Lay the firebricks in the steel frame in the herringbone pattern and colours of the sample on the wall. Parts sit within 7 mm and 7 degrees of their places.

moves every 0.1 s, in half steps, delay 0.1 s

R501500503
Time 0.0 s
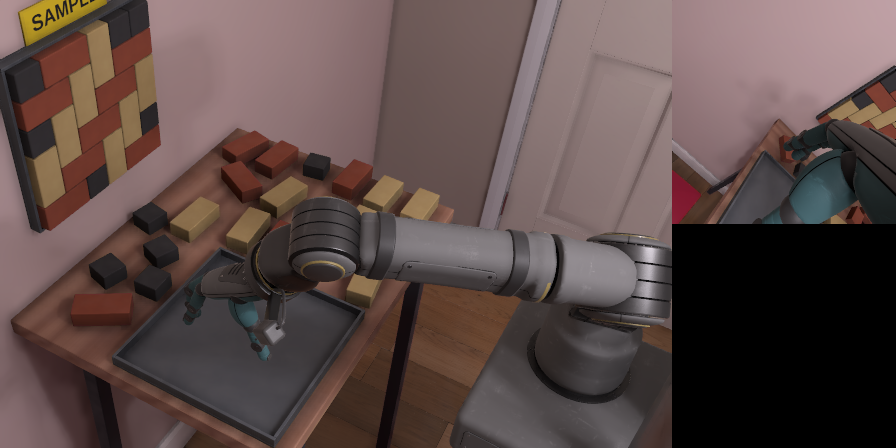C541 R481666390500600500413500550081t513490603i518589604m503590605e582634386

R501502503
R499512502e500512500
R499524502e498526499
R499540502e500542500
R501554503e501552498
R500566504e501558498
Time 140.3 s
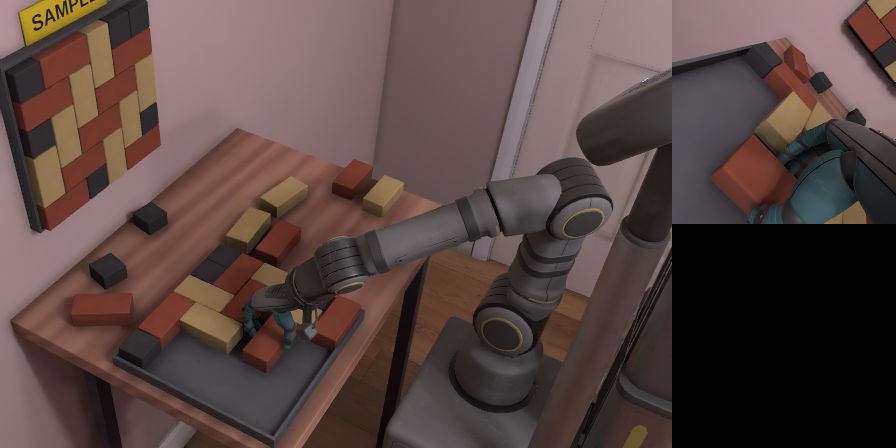C541 R491727441503600499411503546043t514510605i518566605m503567605e588655445

R499498502501500503500t499497500i500504500
R502498501506500511500m500502500
R504496500512500523500t499500500e536508468
R504496500516500533500
R504496500520500539500t500501500
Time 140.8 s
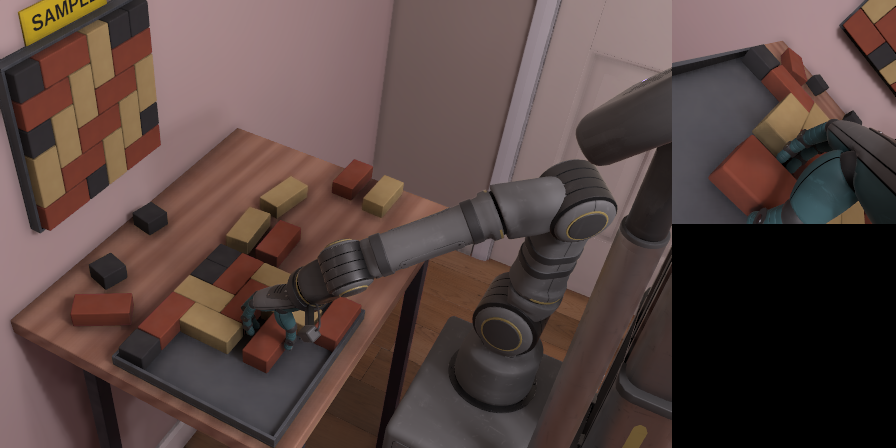C541 R491726441496600502411495546051t513507605i518571605m503570605e592656442

R504496500521500542500
R504498502520500539500
R493500506516500529500
R482502512
R472502519
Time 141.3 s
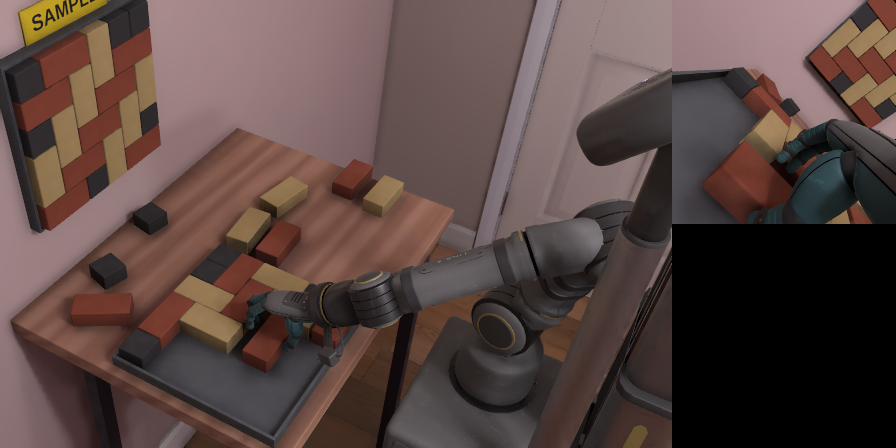C541 R490726442471595515416468544051t513507605i518571605m503570605e600661429

R470500520501500503500
R473500517
R479498513t500503500
Rt500503499
hold
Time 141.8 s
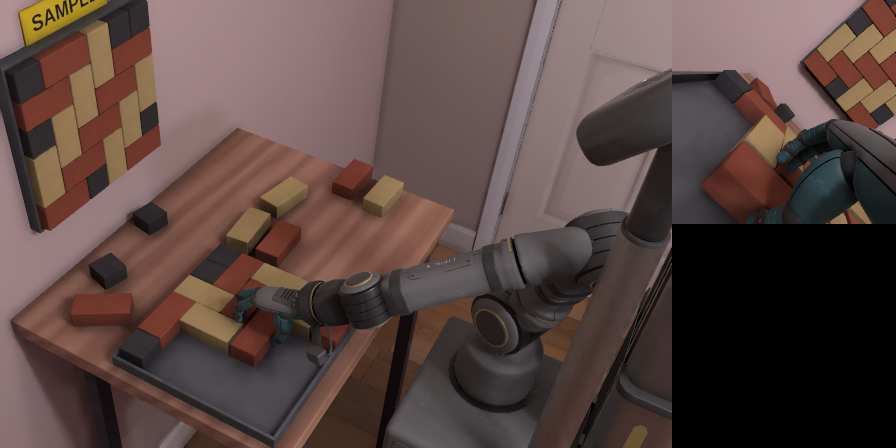C541 R485726444470594516417466543051t513507605i518571605m503570605e595661428

Rt499503499
hold
R498500504
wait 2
R502476501t500504501
R500454500497502501500
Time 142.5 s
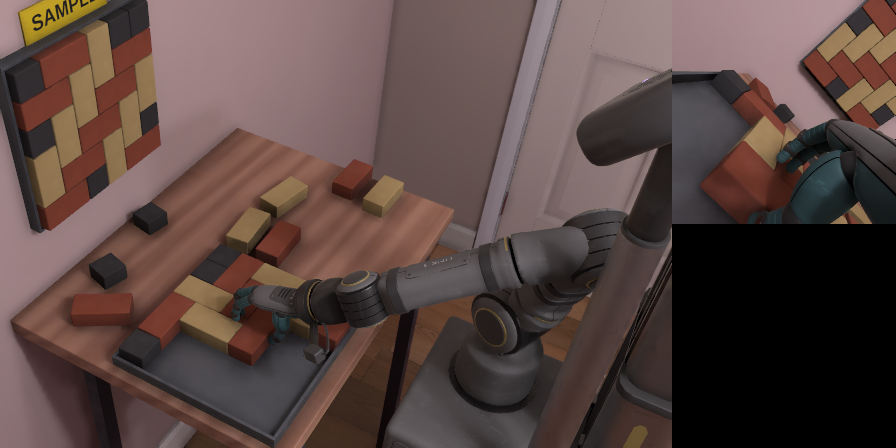C541 R485726445470594516417466543051t513507604i518571605m503570605e595661428

R481440505491510500500t500505501
R455442509485520500500
R430462515478530499500t500501500
R419480517476534500500t500498500
R422490519474534504500
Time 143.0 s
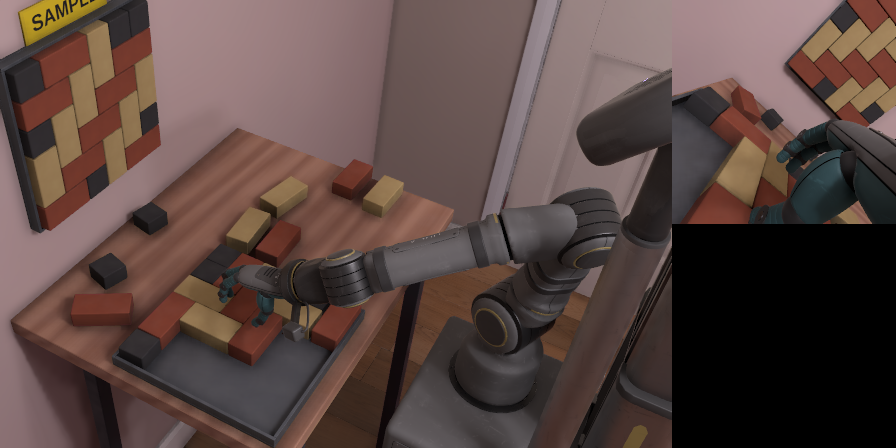C541 R477717446472595511423471557047t513511605i518571605m503570605e586657436

R429490517475530507500t500498500e422498523
R439490515479526508500e440510483
R435494515479526508500
R426500516477530508500
R415504520474534510500
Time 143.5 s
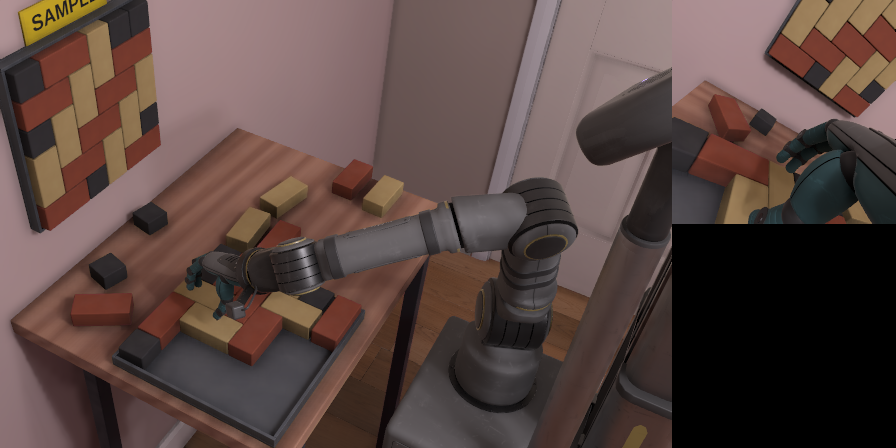C541 R463715448469595503438477575049t512509605i518571605m503570605e573659434

R411506520473538512500
R408506521472538514500
R408504521474538515500
R409504519475538517500
R411504520477538518500
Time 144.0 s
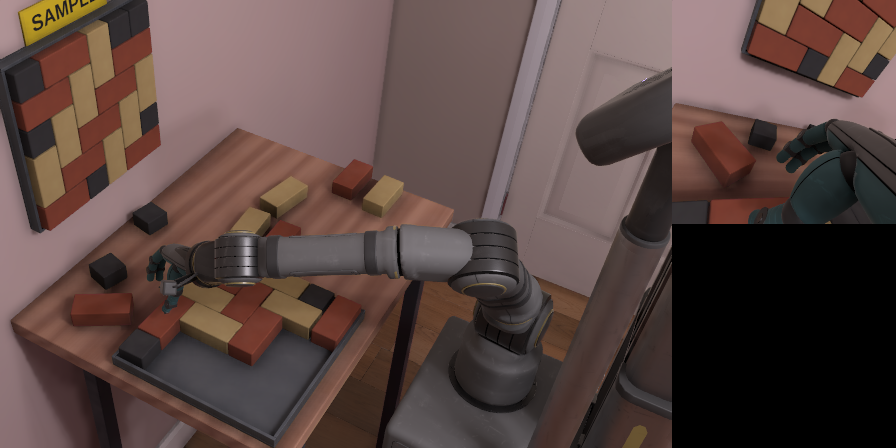C541 R445715451460592495461488591049t513509605i518571605m503570605e555669426

R411506518478538521500
R411512518480538522500
R419522517482534523500
R431532514485530520500
R452530510489520515500
